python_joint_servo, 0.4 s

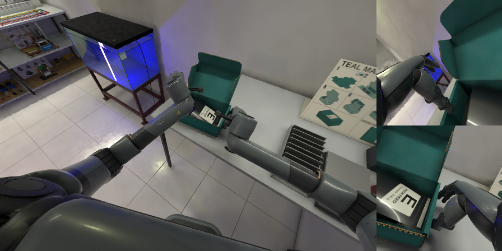R joints 35 41 -62 107 3 -70 104, 599 -66 837, 24 26 -93, 92 -38 14, 60, tips 16 8 123, 27 85 125, 6 85 124, -16 85 121. L joints 27 24 -31 93 -17 -68 68, 698 189 912, 42 7 -91, -83 -37 -41, 96, tips 17 13 122, 29 -106 123, 6 -107 124, -18 -107 121. Torso joints 632. Base. Camera 123 17 1379, 59 14 -79, 23 -97 0
right.servo_j([0.608, 0.721, -1.078, 1.872, 0.046, -1.225, 1.808])
right.gripper.move(0.060)
right.move_thumb(0.016, 0.008, 0.123)
right.move_index(0.027, 0.085, 0.125)
right.move_middle(0.006, 0.085, 0.124)
right.move_ring(-0.016, 0.085, 0.121)
left.servo_j([0.468, 0.415, -0.536, 1.623, -0.305, -1.187, 1.186])
left.gripper.move(0.096)
left.move_thumb(0.017, 0.013, 0.122)
left.move_index(0.029, -0.106, 0.123)
left.move_middle(0.006, -0.107, 0.124)
left.move_ring(-0.018, -0.107, 0.121)
torso.move(0.632)
base.move(0.000, 0.000, 0.000)

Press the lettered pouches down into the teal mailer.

right.servo_j([0.609, 0.720, -1.078, 1.872, 0.047, -1.227, 1.808])
right.gripper.move(0.061)
right.move_thumb(0.017, 0.008, 0.124)
right.move_middle(0.006, 0.085, 0.125)
left.servo_j([0.518, 0.388, -0.565, 1.520, -0.258, -1.259, 1.180])
